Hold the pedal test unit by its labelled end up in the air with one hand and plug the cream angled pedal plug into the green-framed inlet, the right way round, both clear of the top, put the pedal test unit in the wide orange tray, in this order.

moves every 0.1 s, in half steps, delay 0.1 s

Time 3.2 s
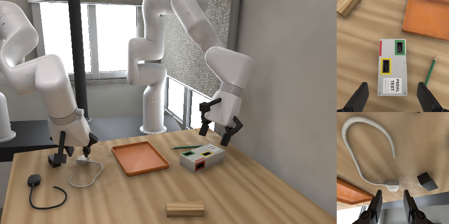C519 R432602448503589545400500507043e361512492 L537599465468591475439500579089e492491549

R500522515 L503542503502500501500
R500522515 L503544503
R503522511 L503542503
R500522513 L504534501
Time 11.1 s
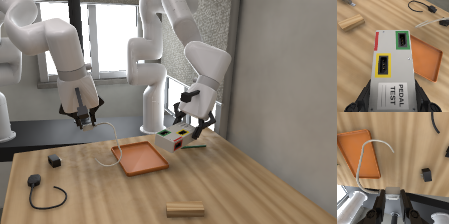C519 R438578453510596525409518463030e351500504 L511590464459583463419485557070e487490566

R560422468469456470500 L388480496514464523500
R572442461469454470500 L391482495514464523500
R580456455469454470500 L397486495513466520500
R585468452471456471500 L407488496511470518500
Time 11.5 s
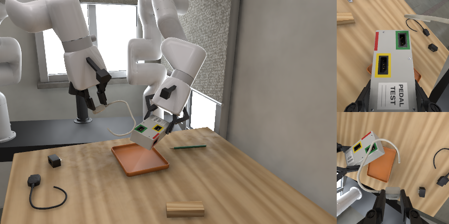C519 R450562447524597509430524433030e350499506 L488586462456580460411467532070e483491575

R588474451470456468500 L421490498509474517500
R585482454470456468500 L440492497506480514500
R572494461471456471500 L456494500505486510500
R541510481473460473500 L477494500503492505500
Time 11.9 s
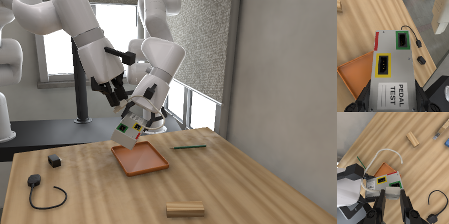C519 R467557437541591500460518410030e355504500 L472584462454578458411455512070e482492580

R504528499476466474500
R475538515485478481500 L498498499
R463540520491488489500
R468536516
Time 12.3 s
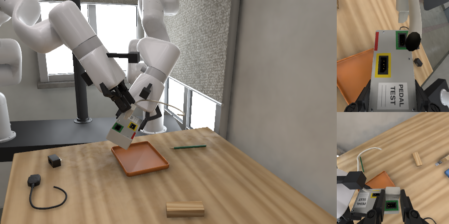C519 R470560436556583498485507401030e351502500 L469584462454578457412453508070e482493581

R480528511500498500500
L502500501
R496506501
L502500501500498500500
